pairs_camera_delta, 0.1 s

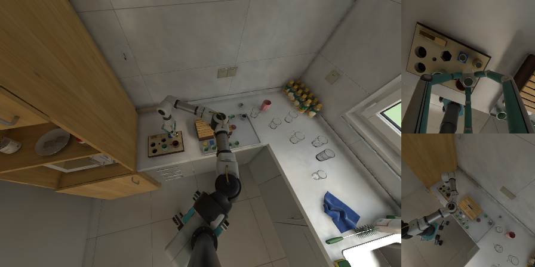R -229 -6 1095, 1 53 85, 100 -9 5, 33, tips 0 -23 199, 20 12 199, -20 11 199. Base. Head -46 59. Camera 1074, 0 -51 -86

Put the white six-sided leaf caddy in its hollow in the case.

position x=-71 y=+15 z=+8 rotation rx=+0.4 ry=-2.2 rz=-2.7 grip=-15 thumb thumb_x=+0 thumb_y=+11 thumb_z=-3 index index_x=-14 index_y=-8 index_z=-4 middle middle_x=+15 middle_y=-9 middle_z=-5 | base forward=+0 left=+0 turn_left=+0.0
